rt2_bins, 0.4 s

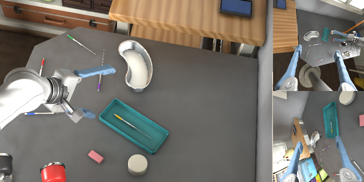R 539 -237 160, 62 44 -64, -36 -57 -74, 124. L 425 80 353, 48 -47 -74, -45 -86 26, 124. Camera 595 -855 1080, 4 56 -83, 100 1 6

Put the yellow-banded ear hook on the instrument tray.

1 128 128 128 128 128 128 1 128 128 128 128 128 128 0
